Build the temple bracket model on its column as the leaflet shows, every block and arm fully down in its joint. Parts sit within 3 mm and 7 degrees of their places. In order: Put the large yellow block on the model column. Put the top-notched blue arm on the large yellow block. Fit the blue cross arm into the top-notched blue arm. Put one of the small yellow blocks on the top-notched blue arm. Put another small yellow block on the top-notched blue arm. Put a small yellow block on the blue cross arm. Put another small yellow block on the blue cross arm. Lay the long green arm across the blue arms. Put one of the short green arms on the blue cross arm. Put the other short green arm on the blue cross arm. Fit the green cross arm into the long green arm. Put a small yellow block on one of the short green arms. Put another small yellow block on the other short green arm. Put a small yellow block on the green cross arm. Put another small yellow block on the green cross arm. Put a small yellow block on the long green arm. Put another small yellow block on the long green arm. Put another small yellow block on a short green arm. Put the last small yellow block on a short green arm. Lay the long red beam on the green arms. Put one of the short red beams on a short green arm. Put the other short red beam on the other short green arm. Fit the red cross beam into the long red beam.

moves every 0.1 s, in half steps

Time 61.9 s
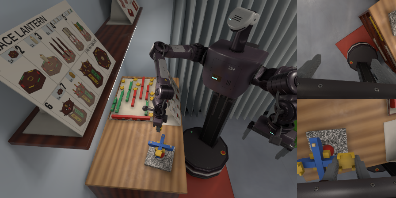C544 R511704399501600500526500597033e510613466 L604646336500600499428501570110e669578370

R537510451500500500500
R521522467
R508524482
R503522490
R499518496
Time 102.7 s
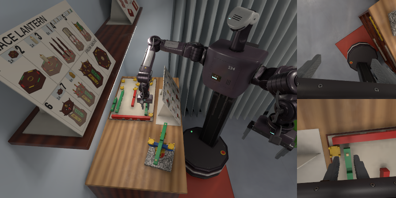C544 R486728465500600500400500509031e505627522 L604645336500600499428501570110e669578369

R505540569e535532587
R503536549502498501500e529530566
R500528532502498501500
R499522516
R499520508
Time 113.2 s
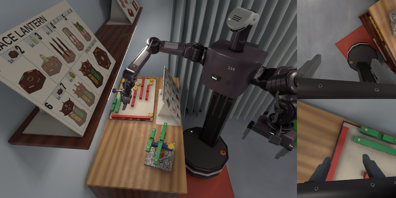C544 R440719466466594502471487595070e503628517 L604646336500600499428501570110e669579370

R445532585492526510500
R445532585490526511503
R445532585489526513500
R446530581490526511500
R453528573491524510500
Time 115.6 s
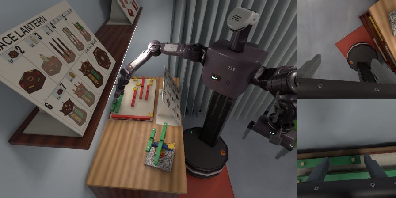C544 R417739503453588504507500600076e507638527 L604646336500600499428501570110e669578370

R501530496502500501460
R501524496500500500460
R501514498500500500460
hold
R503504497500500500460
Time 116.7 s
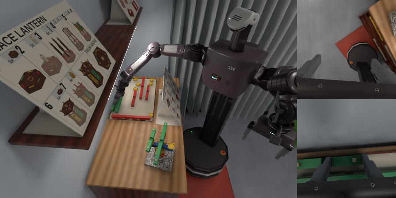C544 R417743503453588504507500600066e506640525 L604646336500600499428501570110e669578370

hold
R501486498
R501466496
R502438494
R508422488
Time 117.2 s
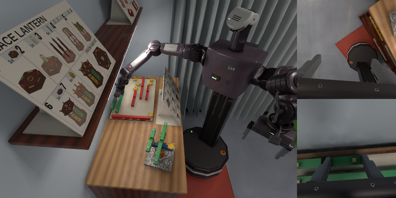C544 R417735503453588504507500600066e507637528 L603646336500600499428501570110e669578370

R528434459500502500500
R547454427500504500500
R554466412
R555472409501504498500
R557472409501506498500
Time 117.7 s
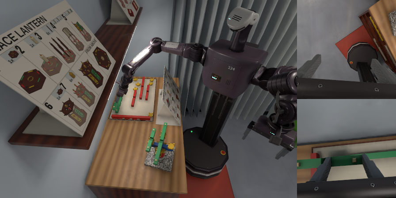C544 R429721485453588505510500600066e508633530 L604646335500600499428501570110e668578370

R559470410
R560470412500504500500e490484480
R560472414e487484475
R560472412500504500500
R562472413
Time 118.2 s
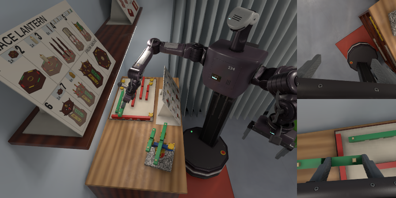C544 R446712462453588507514500599066e504630519 L604646336500600499428501570110e669578370

R563470415501504498500
R565472416e493470456
R565472416502502501500e497450444
R565470418502504501500e504440442
R566470419501504498500e511438440
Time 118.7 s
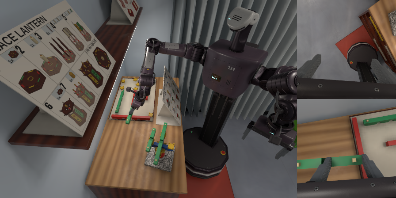C544 R464703439453588508517500599066e502620497 L604646336500600499428501570110e669578370

R568472419501504498500e519434441
R570472422500504500500e527436437
R569472424500504500500e534440440
R571476424e540446442
R575480424500504500500e546448442
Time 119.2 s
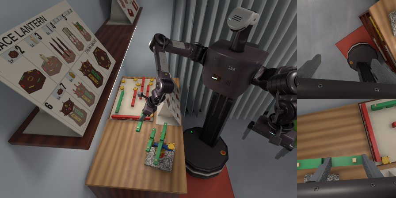C544 R484695418454588510520500598066e512604472 L604646336500600499428501570110e669578370

R579486425500504500500e557448441
R580492427500504500500e555460446
R583494432e553472452
R585494433501504498500e554476457
R585496433e560480458
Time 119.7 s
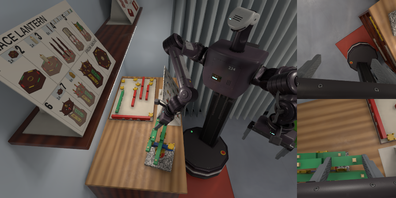C544 R508692399454588512524499597066e531597450 L604646336500600499428501570110e669578370

R584500435500502500500e560484463
R576512443500504500500e548498467
R562524451e531508474
R540532467
R521536482
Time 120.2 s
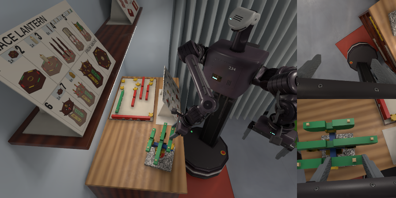C544 R527695386455588513526499596066e546601436 L604646335500600499428501570110e668578370

R506532489
R500524494
R500516494
R502512494
R499508496
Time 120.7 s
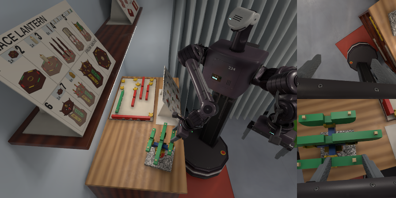C544 R528700385455588513526499596066e547604435 L604646336500600499428501570110e668578370

hold
hold
hold
R499510496
R500516494499502502500
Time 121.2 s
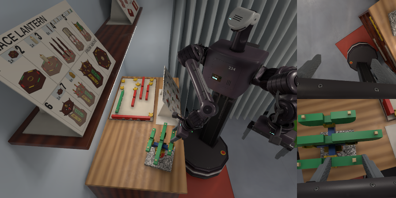C544 R528701385455588513526500596066e546605435 L604645336500600499428501570110e668578370

R498516493
R497514495502500501500
R499514496
R499514496
R499512496
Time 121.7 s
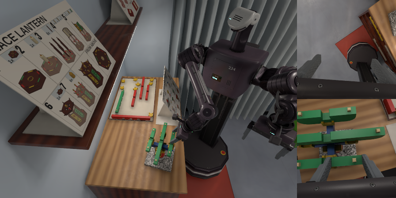C544 R528705385454588513527499596066e547607433 L604646336500600499428501570110e668578370

R499510496
hold
R499506496
hold
hold
R498504493500500500511
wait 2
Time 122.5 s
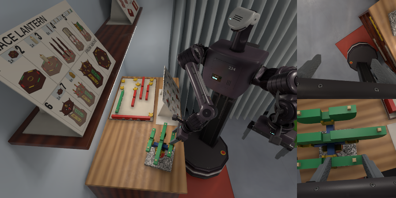C544 R528705385454588513527500596066e547607433 L604646336500600499428501570110e668578370

hold
hold
hold
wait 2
R499488496
R497472497500500500497
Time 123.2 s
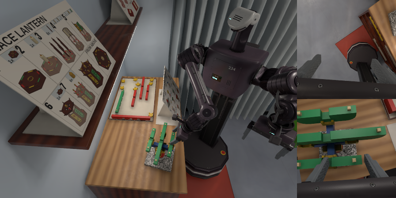C544 R528704385454588513527500596077e546607434 L604646336500600499428501570110e668578370

R489466503502496501500
R475470511504490499500
R447482527507482498500e452448556
R423496542507474498492e437450570
R412504551509470499500e432454581
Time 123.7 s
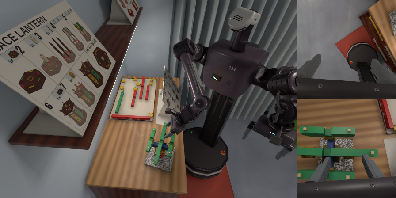C544 R517697392453588510513496599068e539598442 L604646335500600499428501570110e668578370

R411506553509468497497e425468587
R412504551509468497500e414486596
R414506552509468497497e413498604
R413508554509470497500e415510613
R414508556508470496493e419524621
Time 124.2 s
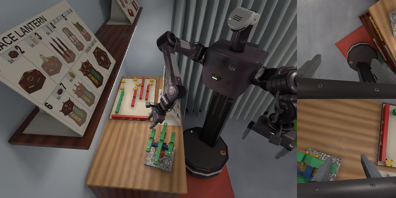C544 R492698408454589503482488598062e519598463 L604646336500600499428501570110e669578370

R418514559508468494500e426534630
R422520565508468494495e438544631
R427526569510470495500e450552633
R433532571510470495496e463558633
R436534574509468492500e477558629
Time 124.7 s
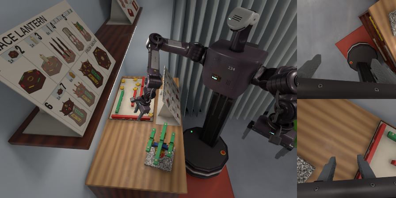C544 R473703425459591498456483588046e504612492 L604645336500600499428501570110e669578370

R437534576509468492500e490550621
R441534578509470492500e500546609
R445534579509470492495e508544604
R446534581508468490500e514536593
R446534581508470490500e516530579
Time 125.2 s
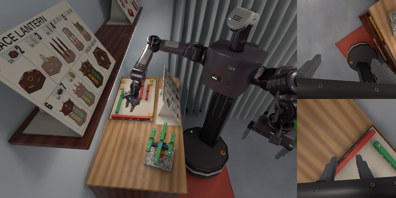C544 R455712450469595494428481567041e503623515 L604646336500600499428501570110e669578370

R447534584509470490500e516528566
R452534583508470490496e515516551
R455534586508470488500e512514540
R457532587508470488500e509522530
R460534590508470488500
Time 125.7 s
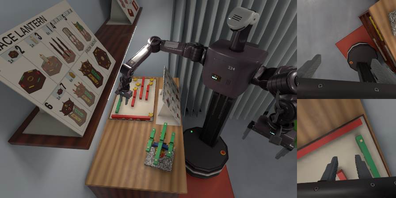C544 R442721475482598494410486542037e505629523 L604645336500600499428501570110e669578369

R462532591508470488495
R464532591508472488500
R466534590509472486500
R471532581508474488500
R476528568508478490500
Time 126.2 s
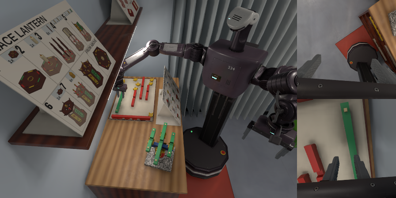C544 R432730501496600498401496516032e503633516 L604646336500600499428501570110e669578369

R482526549504486493500
R490522530503492497497e497550459
R496518518503496499497e500542473
R501516509501498498497e501526485
R504512501500500500497e501516498
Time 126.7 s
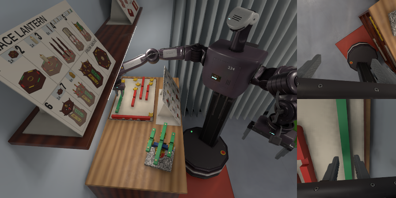C544 R428736510501600500400501507032e501642505 L604646336500600499428501570110e669578370

R505508497
R506506500
hold
hold
hold
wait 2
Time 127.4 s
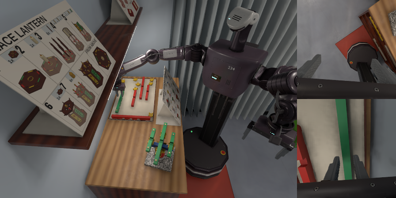C544 R428737510500600500400500508029e502643505 L604646336500600499428501570110e669578369

R506510496
R506518496502500501500
R506524496
R507526498
R505524497
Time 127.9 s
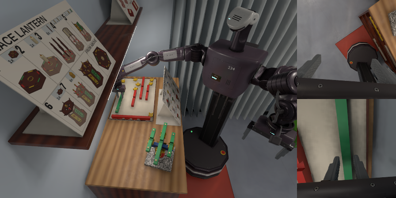C544 R428742510500600501400500508029e502646503 L604646336500600499428501570110e669578369

R505522497500500500471
R505516497
R505510497
R505506497
hold
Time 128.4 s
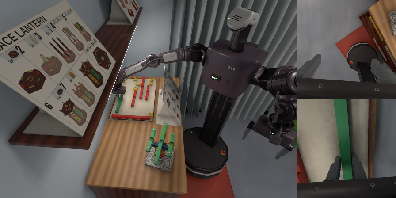C544 R428746510500600500400500508020e502650501 L604646336500600499428501570110e669578369

R505500497
hold
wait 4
R507500498
hold
hold
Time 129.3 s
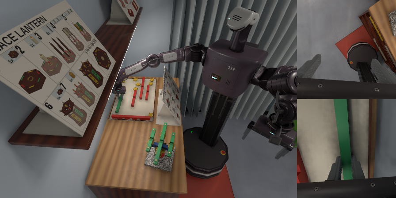C544 R428746510500600500400500508020e502649502 L604646336500600499428501570110e669578369

R505482497
R505462497
R506440496500502500500
R510428489500506500500
R528438459501516498500
